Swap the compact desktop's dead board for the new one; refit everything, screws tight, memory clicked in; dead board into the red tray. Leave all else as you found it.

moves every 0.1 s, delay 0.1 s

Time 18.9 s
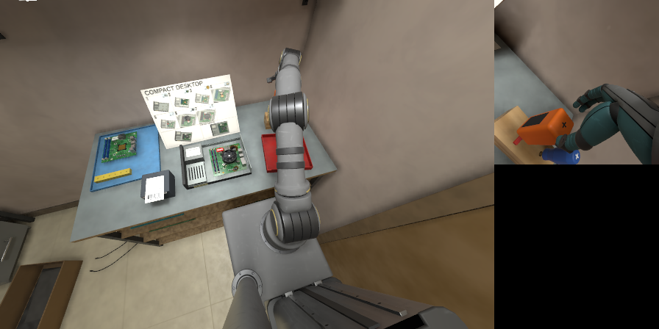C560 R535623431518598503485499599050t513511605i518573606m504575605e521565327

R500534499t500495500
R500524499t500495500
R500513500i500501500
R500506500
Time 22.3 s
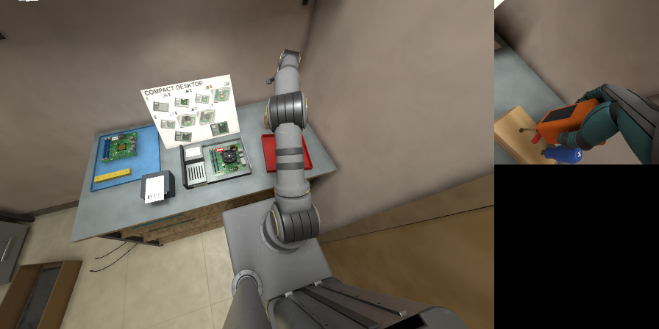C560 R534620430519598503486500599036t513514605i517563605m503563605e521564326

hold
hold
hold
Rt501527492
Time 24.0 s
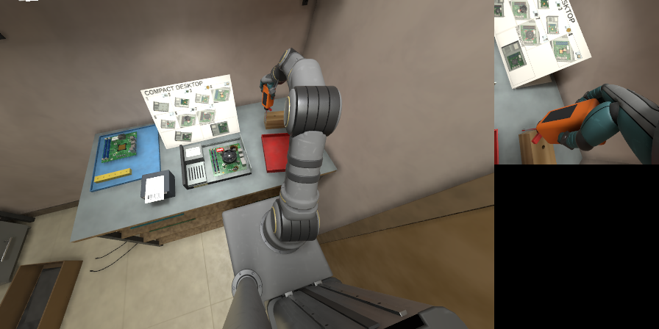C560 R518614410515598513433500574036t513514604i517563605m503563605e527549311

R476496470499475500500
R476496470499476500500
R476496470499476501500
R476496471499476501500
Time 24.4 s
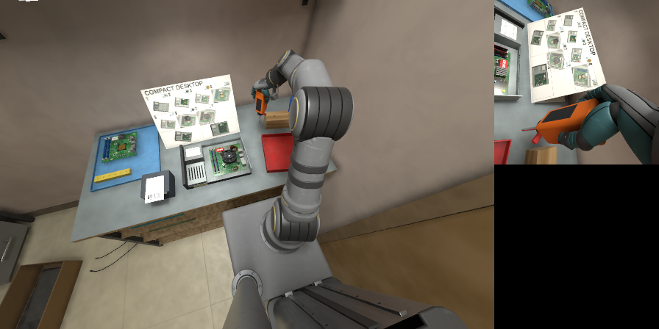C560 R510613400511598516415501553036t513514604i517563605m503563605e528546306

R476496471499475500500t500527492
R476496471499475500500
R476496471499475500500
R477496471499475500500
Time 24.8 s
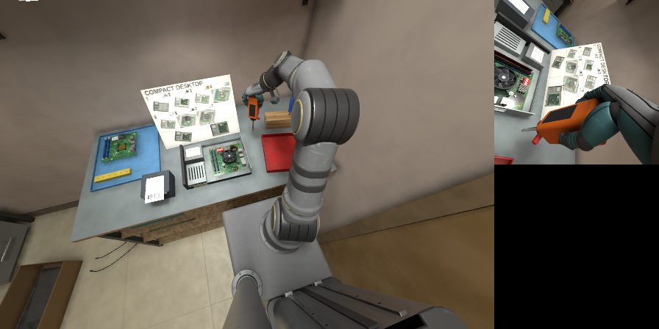C560 R502612390506598518403501526036t512514604i517563605m503563605e529545303

R477496471499475500500
R476496471499475500500
R476496471500475500500
R476496471500476500500
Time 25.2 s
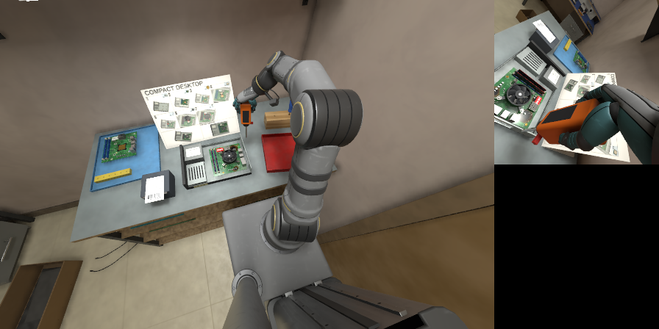C560 R494611380501598519400501497036t511514604i517563605m503563605e528544301

R476496471500476500500
R476497470499476500500
R475497469499475500500
R473497468499475500500
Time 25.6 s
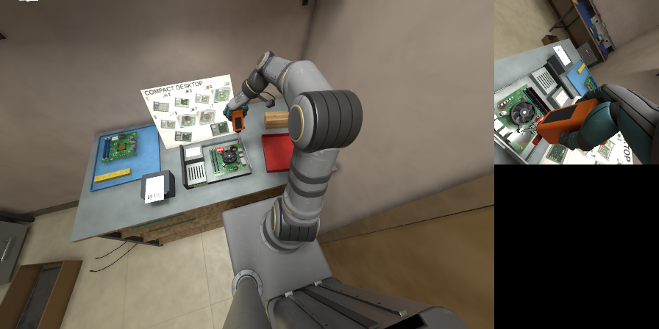C560 R485611370496598518405502470036t511514604i517563605m503563605e527543299

R477497473499479500500
R486497483
R494498492
Rt503527492
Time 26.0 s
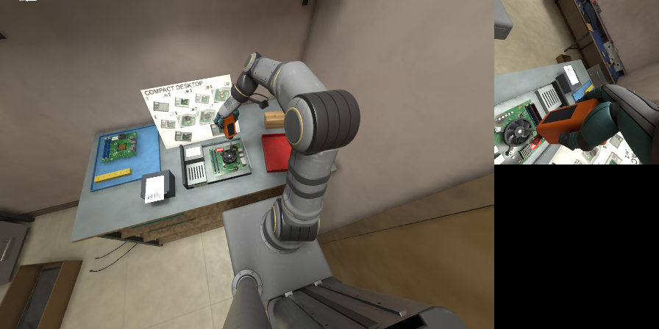C560 R479610362492598516414502450036t511514604i517563605m503563605e525543298

hold
hold
hold
hold
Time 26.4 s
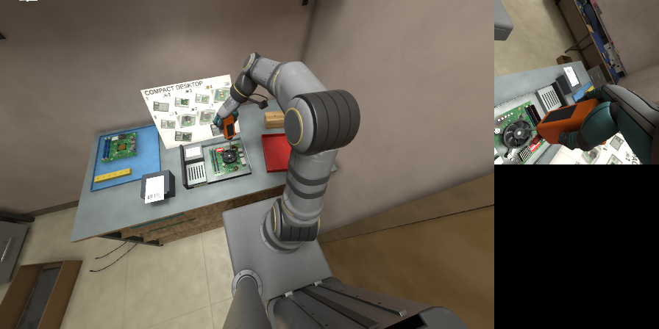C560 R478610361492598516414501449036t512514604i517563605m503563605e525543298

R501498501
hold
hold
R501499501
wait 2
R489498487500492500500
R477498473501484500500
R465498459501477500500
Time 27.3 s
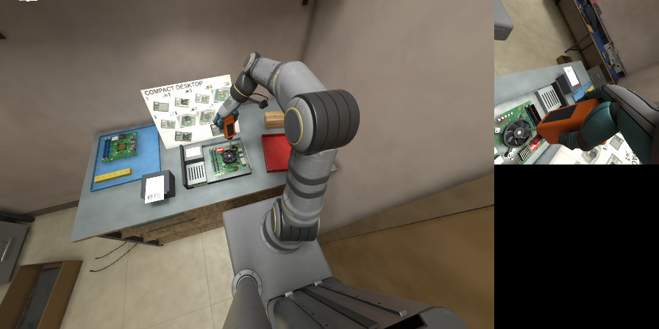C560 R478610361492598516415501448036t512514604i517563605m503563605e525543298

R460499452500476500500
R458499449500475500500
R457499448499475500500
R456498447500475500500
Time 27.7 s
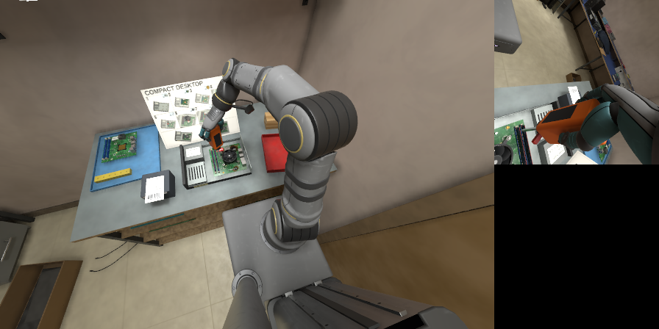C560 R465610346488598514431502427036t512514604i517563605m503563605e523542295

R456498447500475500500
R456498447500475500500
R456499448499476500500
R456499448499476501500
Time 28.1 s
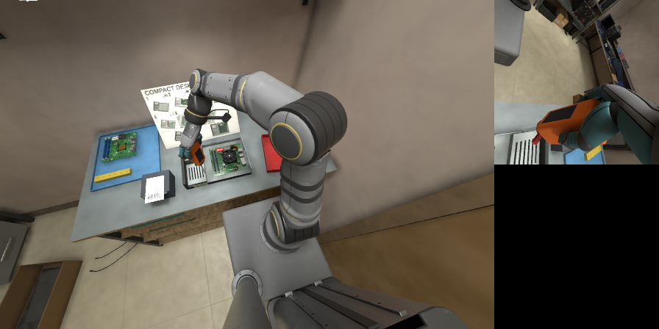C560 R451610328485598510455503411036t512514604i517563605m503563605e519542294

R455499448500476501500
R455498447500475501500
R456498447500475500500
R456498447500475500500
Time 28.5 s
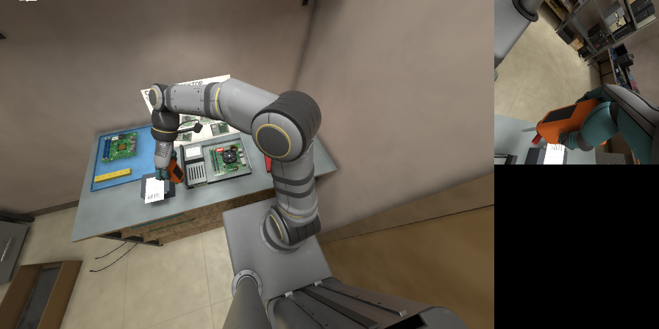C560 R435610310483598505482502402036t512514604i517563605m503563605e512544297

R456499448500476500500
R456503448500476501500
R458510450500477501500
R465526458499481501500e454531496
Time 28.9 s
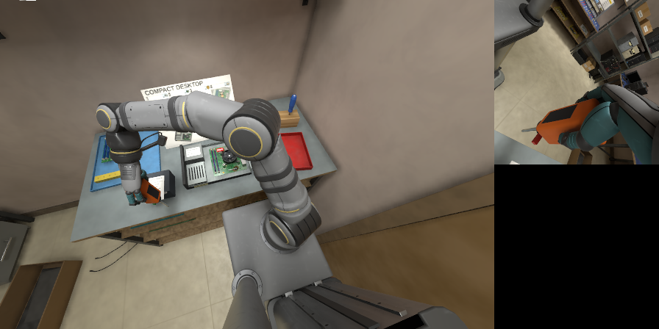C560 R421610292483599500511502401036t512514604i517563605m503563605e498552301

R474543469499486501500
R486558482500491500500
R494566492
R499569498
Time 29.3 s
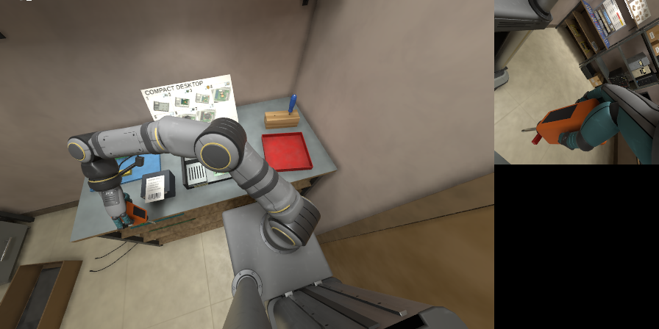C560 R411623279483599497530502405036t512514604i517563605m503563605e485562300

R501570501500500501500
R502570501
R502567501
R502557500
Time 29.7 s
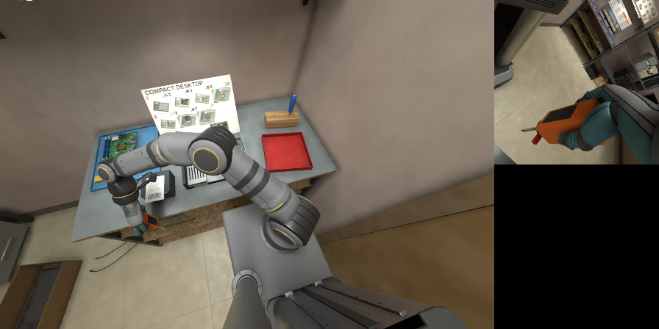C560 R410647279483599496531502405036t512514604i517563605m503563605e479570303

R502544501
R502526501
R501512501
hold
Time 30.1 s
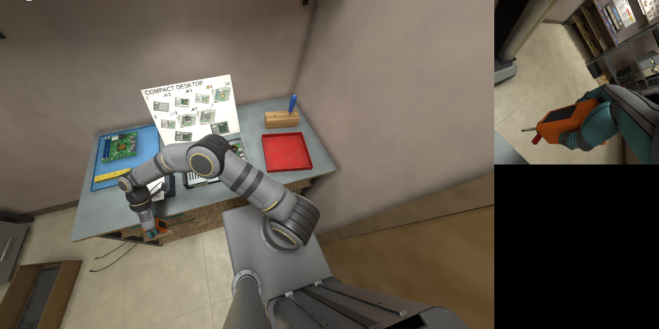C560 R410664279483598496531502405036t512514604i517563605m503563605e476579305

hold
R501498500
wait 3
R501497500
hold
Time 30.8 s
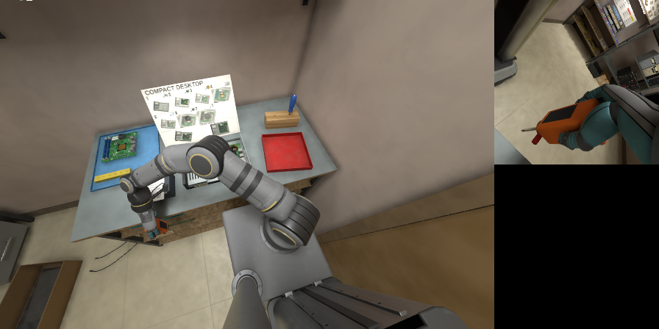C560 R410665279483598497531502405036t512514604i517563605m503563605e476579305

hold
hold
R499498508500501500500
R497498514500502500500
R497498514
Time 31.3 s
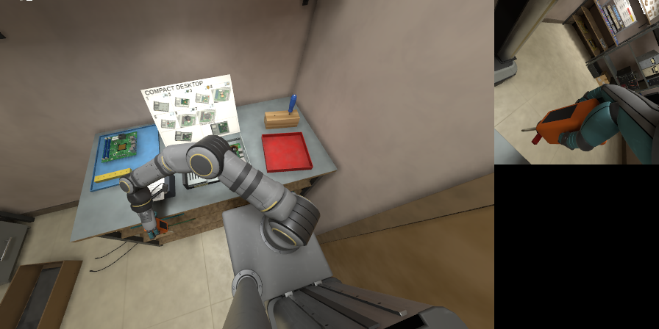C560 R410665279483598497531502405036t512514604i517563605m503563605e476579305

R499498509500502500500
hold
hold
hold
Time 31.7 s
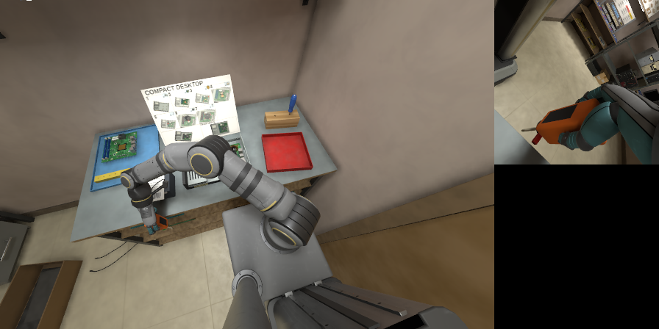C560 R409664282483598497529502404036t512514604i517563605m503563605e476580306

hold
R500499502
R500499505
R499499507
R499498508t503527493m501490498
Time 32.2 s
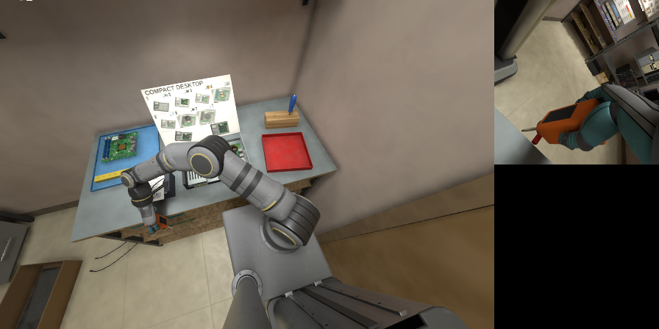C560 R409665283483599497529502404036t512514604i517563605m503563605e476580306

R498498508
R499499507
hold
hold
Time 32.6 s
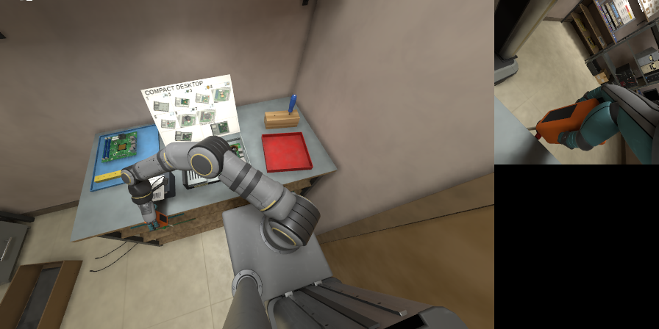C560 R408665286483598497529502404036t513514604i517563605m504563606e475582307

hold
R501498500
hold
R501498498
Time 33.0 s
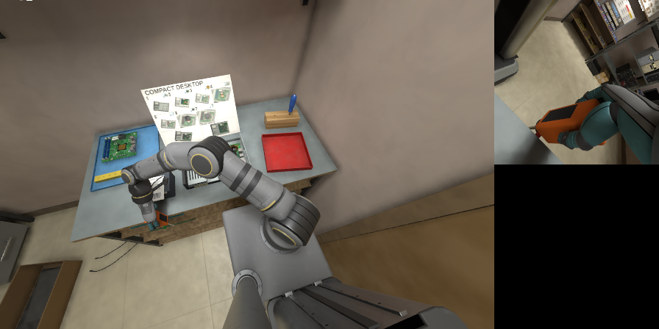C560 R408665286483598497529502404036t513514605i517563605m504563606e475582307

R504498488
R507498478
R507497479
R505497487
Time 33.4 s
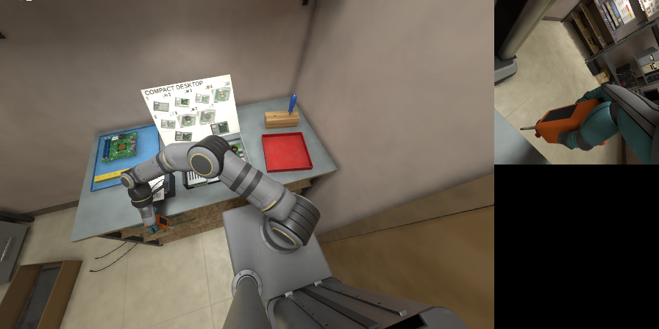C560 R409665281483598497529502404036t513514605i517563605m504563606e476580306

R503498496500500500500
hold
R501498500
hold
R502491502500502500500
R505479506500506500500
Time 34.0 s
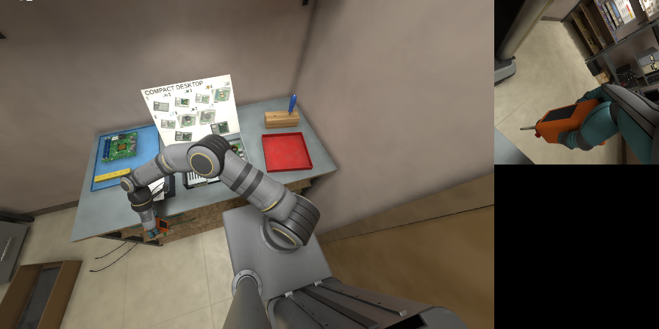C560 R410664279483599497529502404036t513514605i517563605m504563606e476579305

R509463511500512500500
R513448515500517500500
R516439518500520500500e537451496
R518434520500521500500
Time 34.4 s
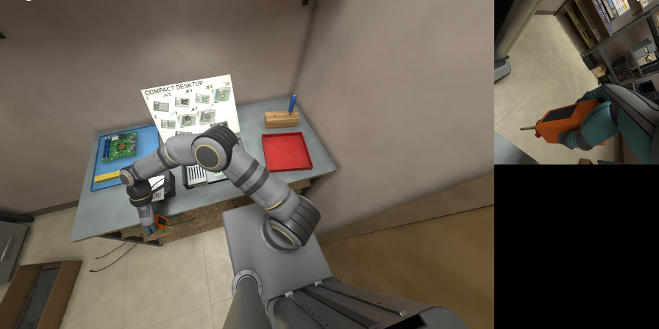C560 R412655282483598499518502402036t513514605i517563605m504563606e482570307

R519435522500522500500
R521438525500523500500
R525444529500524500500
R529451534500524500500
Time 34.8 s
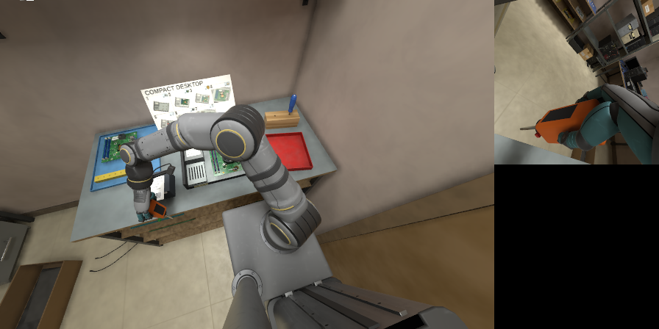C560 R418634289483598504492503400036t513514605i517563605m504563606e496554303

R533460538500524500500
R536469543500524500500
R539477548500524500500
R542485551500524500500
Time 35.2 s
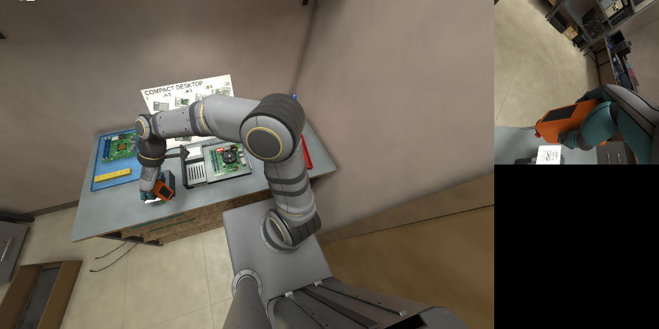C560 R428619302484598509465503406036t513514605i517563605m504563606e510545296

R544492553500523500500
R545496554500523500500
R546498555500522500500
R546498555501522500500
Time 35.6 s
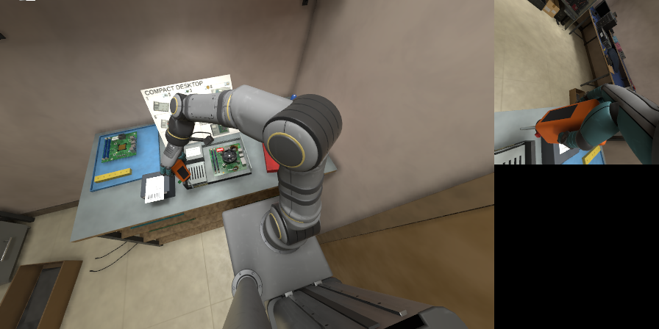C560 R441616319487598513441503420036t513514605i517563605m504563606e518541291

R545498555501522500500
R545499555501523500500
R543502553501522500500
R540506548501520500500
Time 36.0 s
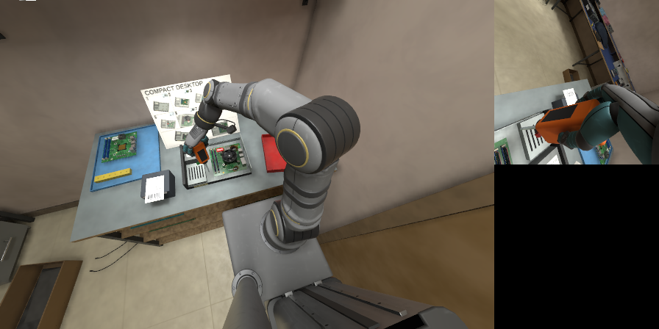C560 R456616338490598516422503438036t513514605i517563605m504563606e522540290

R531512537500515500500
R519516522t501527492i500482495m500489496
R508515510
R502509502
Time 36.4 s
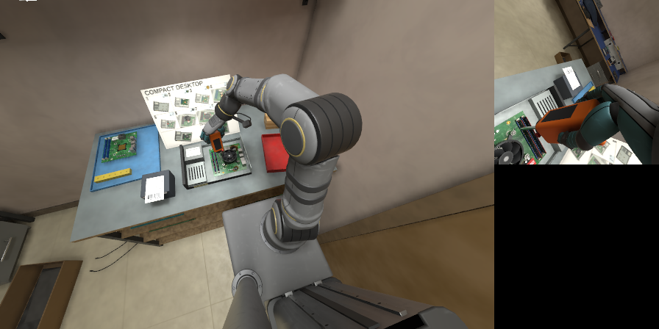C560 R467619352493598518411502454036t513514605i517563605m504563606e523541294

R501503500
hold
hold
hold
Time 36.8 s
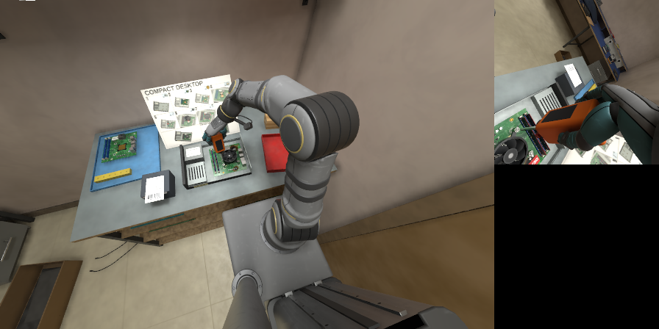C560 R467622352493598518411503454036t513514604i518563605m504563605e523542295

R501505500
R503510499
R503511499
R502508499
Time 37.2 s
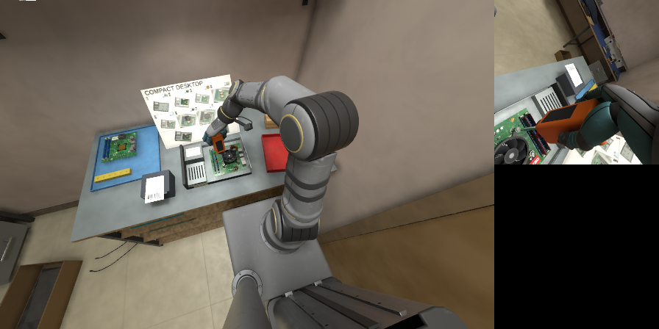C560 R467623352493598518411503454036t513514604i518563605m504563605e523542295

R501505500
R501504500
R501503500
R501504500
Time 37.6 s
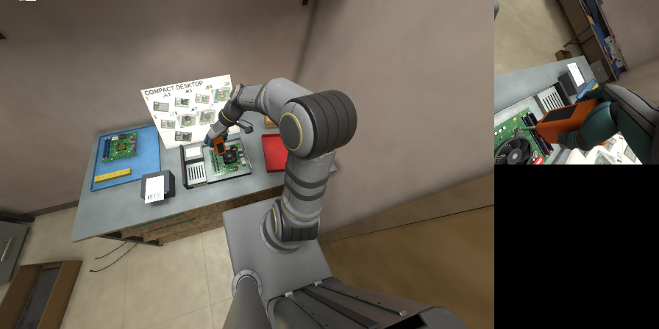C560 R468626352493598518411503454036t513514604i518563605m504563605e523542296

hold
hold
hold
hold
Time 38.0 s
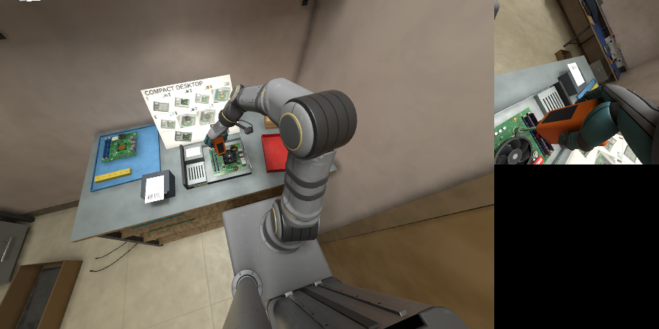C560 R468626352493598519411503454036t512514604i518562605m503563605e523542296

hold
hold
Rt503528493m500491498
hold
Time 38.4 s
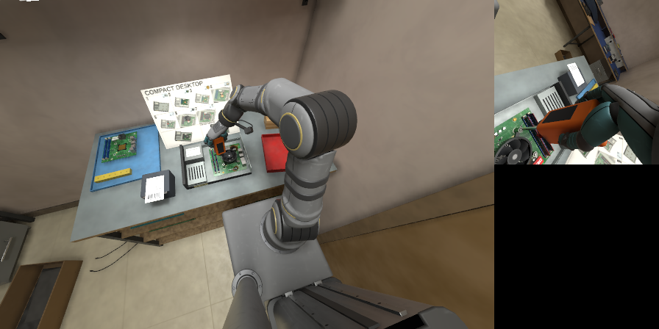C560 R468626352493598519411502454036t512514604i518562605m503562605e523542296

hold
R500504501
R500505501
Rt504528492
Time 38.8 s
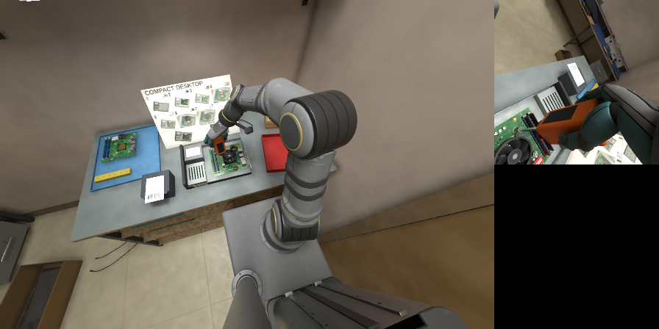C560 R468626352493598519411503454036t511514604i518562605m503563605e523542296

hold
hold
hold
hold
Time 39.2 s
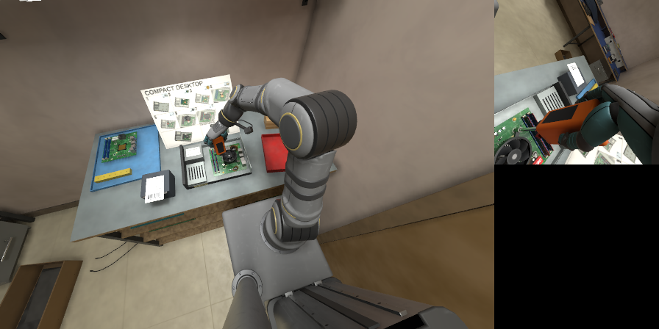C560 R468626352493598519411502454036t512514604i518562605m503563605e523542296

hold
hold
hold
R501506501
